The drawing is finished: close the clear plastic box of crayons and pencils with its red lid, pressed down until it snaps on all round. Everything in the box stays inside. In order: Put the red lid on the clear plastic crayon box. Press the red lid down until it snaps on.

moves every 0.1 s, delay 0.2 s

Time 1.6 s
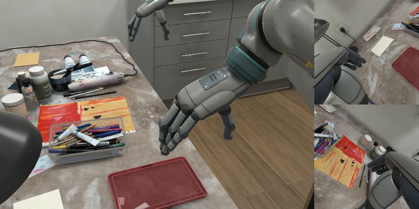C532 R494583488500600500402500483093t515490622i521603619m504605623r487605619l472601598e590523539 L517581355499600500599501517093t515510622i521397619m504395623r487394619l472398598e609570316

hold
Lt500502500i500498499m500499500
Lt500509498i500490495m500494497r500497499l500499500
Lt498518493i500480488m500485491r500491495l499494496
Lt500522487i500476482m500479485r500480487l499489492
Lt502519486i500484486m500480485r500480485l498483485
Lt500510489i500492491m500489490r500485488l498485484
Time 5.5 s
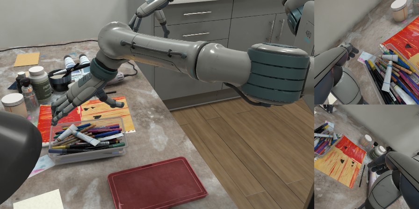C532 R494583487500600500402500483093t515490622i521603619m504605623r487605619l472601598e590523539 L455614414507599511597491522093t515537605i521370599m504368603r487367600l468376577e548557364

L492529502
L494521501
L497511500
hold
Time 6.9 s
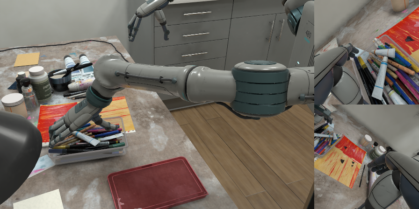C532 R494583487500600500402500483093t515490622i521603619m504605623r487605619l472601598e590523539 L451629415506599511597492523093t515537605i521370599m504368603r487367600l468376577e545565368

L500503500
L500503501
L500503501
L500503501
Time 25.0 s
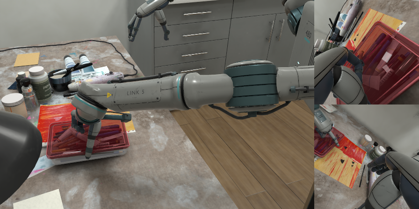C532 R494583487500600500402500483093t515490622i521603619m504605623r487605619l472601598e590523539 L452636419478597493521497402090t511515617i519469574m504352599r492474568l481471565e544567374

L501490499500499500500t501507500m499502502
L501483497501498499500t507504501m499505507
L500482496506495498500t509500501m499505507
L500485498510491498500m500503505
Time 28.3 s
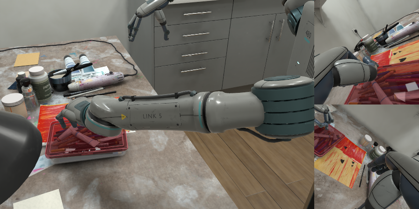C532 R494583487500600500402500483093t515490622i521603619m504605623r487605619l472601598e590523539 L452621419482591538566540436000t536437587i518442621m505451605r489455601l464449597e551564354

Lt496502498i500503499m500504492r500504492l502503493
L500505500t497502498i500501500m500503494l501502496
L499514501i500501500
L499520502t499501499i500501500r500500498
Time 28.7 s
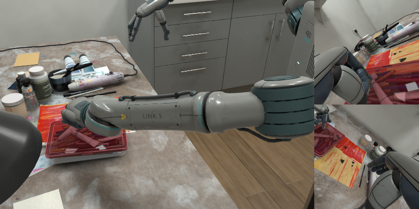C532 R494583488500600500402500483093t515490622i521603619m504605623r487605619l472601598e590523539 L452621419482591538566540436000t522454581i518449619m506462590r491468581l480466573e551564354

L499520502
L499517501
L499514501
L500511501
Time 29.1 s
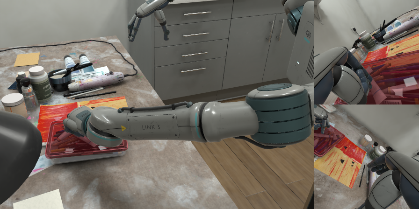C532 R494583487500600500402500483093t515490622i521603619m504605623r487605619l472601598e590523539 L452629419482591538566539436000t521455580i518450619m506463588r491469578l481468571e550569355

L500509501
L500511501
L500513501
L500515501
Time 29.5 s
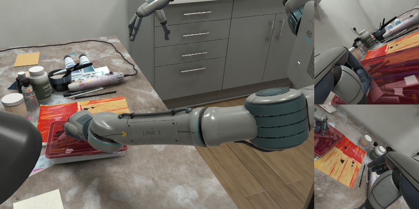C532 R494583487500600500402500483093t515490622i521603619m504605623r487605619l472601598e590523539 L451632420481590538565541436000t521455580i518450619m506463588r491469578l481468571e550572356

L500516501
L500517501
hold
L500517501
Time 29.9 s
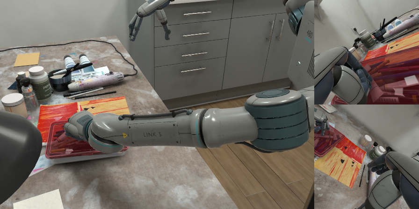C532 R494583487500600500402500483093t515490622i521603619m504605623r487605619l472601598e590523539 L451632420481590539565541437000t521455580i518451619m506463588r491469578l481468571e550573356

hold
Li500499500
hold
hold
L500504501
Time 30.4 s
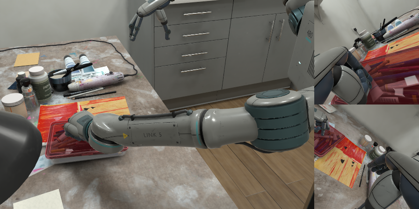C532 R495583487500600500402500483093t515490622i521603619m504605623r487605619l472601598e590523539 L451632420481590539565542437000t521455580i518451619m506463588r491469578l481468571e550573356

L501491501497501498500
L503472501496503500500
L508457498493505502500
L514456495490508503500
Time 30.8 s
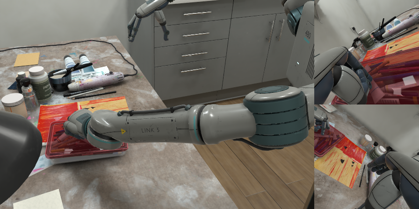C532 R493584487500600500401500483093t515490622i521603619m504605623r487605619l472601598e590523539 L451630420483591537565539435000t521455580i518450619m506463588r491469578l481468571e550570356

L517463494487510503500
L517471494486511503500
L517476494486511503500
L516480494487510503500
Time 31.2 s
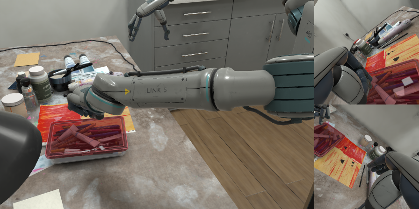C532 R494583487500600500402500483093t515490622i521603619m504605623r487605619l472601598e590523539 L457612417482595524554530422000t521455580i518450619m506463588r491469578l481468571e553555353

L514483495489508503500
L511488496492507502500
L507491497494505501500
L503496498
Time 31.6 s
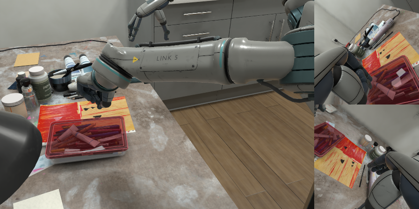C532 R494583487500600500402500483093t515490622i521603619m504605623r487605619l472601598e590523539 L464603415479597509542518411000t521455580i518450619m506463588r491469578l481468571e557544352

L501498500499501500500
hold
hold
hold
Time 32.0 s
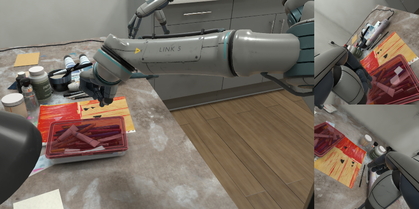C532 R494583488500600500402500483093t515490622i521603619m504605623r487605619l472601598e590523539 L465602414479598506538514409000t521455580i518450619m506463588r491469578l481468571e558542352

Lt499501507i499493502m500499502r500500501
Lt497510526i499480504m499491516r499496515l499499505
Lt495534540i500461503m498464532r497477535l497489522
Lt495551534i502456498m499444531r496444541l493461534
Li504468496m500445518r498440528l494441525
Li502483496m499470505r499449507l496448508
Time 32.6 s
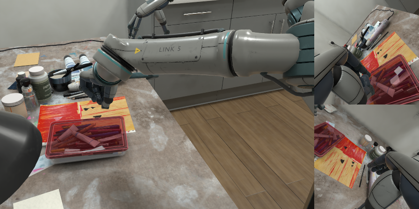C532 R494583487500600500402500483093t515490622i521603619m504605623r487605619l472601598e590523539 L465602414479598506538514409007t519464605i517430623m505453605r490464594l478467578e558542352

Lt499511499i502494498m500483499r501477498l497469496
Lr500488497
Ll499492496
Ll499494497
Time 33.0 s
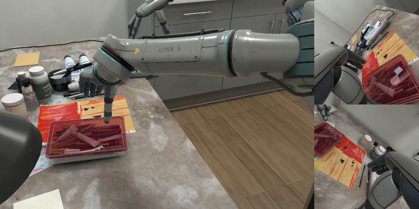C532 R494583487500600500402500483093t515490622i521603619m504605623r487605619l472601598e590523539 L465602414479598506538514409093t516507623i520397619m504401624r488400621l473407603e558542352

hold
hold
hold
hold
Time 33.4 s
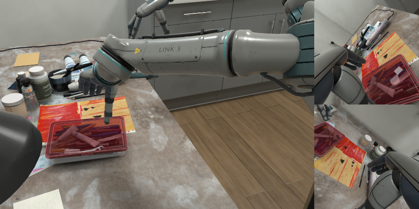C532 R494583487500600500402500483093t515490622i521603619m504605623r487605619l472601598e590523539 L465602414479598506538514409093t515510622i521397619m504395623r488395620l472399599e558542352

hold
hold
hold
hold
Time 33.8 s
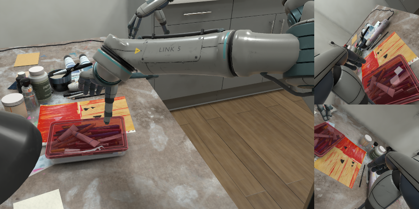C532 R494583487500600500402500483093t515490622i521603619m504605623r487605619l472601598e590523539 L465602414479598506538514409093t515510622i521397619m504395623r488395620l472398598e558542352

hold
hold
hold
hold
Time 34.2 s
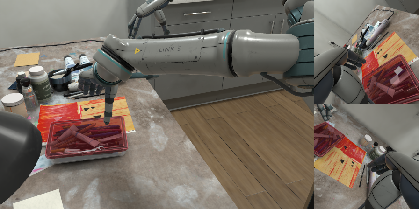C532 R494583487500600500402500483093t515490622i521603619m504605623r487605619l472601598e590523539 L465602414479598506538514409093t515510622i521397619m504395623r488395620l472398598e558542352

done
